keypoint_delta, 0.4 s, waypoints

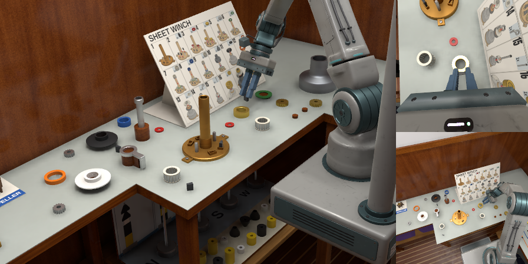R 119 743 1565, -35 87 -35, -72 -1 70, 15. Base. Camera 806, -2 49 87, 100 4 0

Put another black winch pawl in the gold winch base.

R420492452546501487541501457 B500500500
